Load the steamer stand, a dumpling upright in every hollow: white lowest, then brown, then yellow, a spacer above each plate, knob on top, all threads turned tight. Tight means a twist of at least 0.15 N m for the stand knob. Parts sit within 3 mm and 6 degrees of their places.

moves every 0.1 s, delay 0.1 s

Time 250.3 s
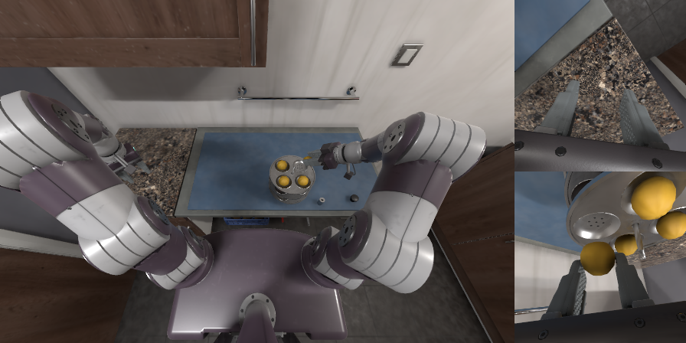C558 R547646359441570539444500417037e562552295 L391635333494600506425500434049e433539286 E500557

R488516507
R491518505
R494517503
R497513501
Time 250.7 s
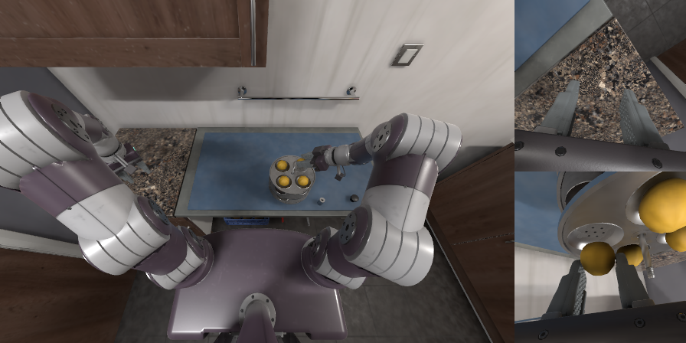C558 R544653361441570539444500417037e562557299 L391635333494600506425500434049e433539286 E500557

R500508499
R501504498
R500501499500500500513
R500500499
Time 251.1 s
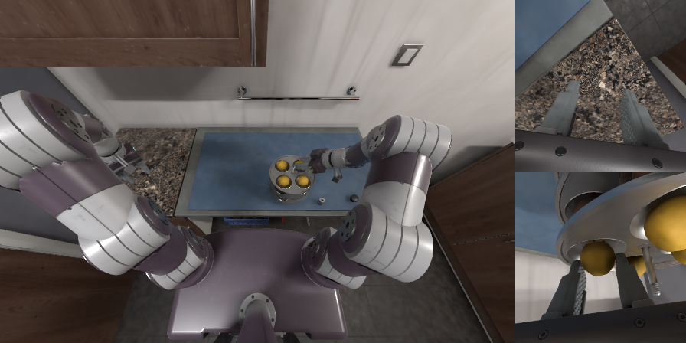C558 R544656361441570539444500417037e562559301 L391635333494600506425500434049e433539286 E500557

hold
hold
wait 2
R502489498
R505478495
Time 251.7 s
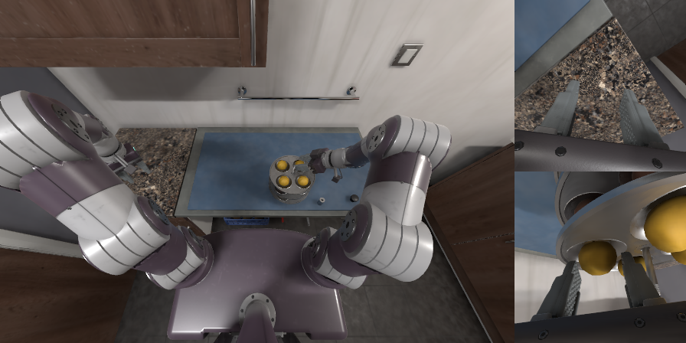C558 R544655361441571539444500417050e562557300 L391635333494600506425500434049e433539286 E500557

R513471489499500498500
R522469483498500496496
R530482473495500493500e502479482 Le500501500
R534500465493499491496
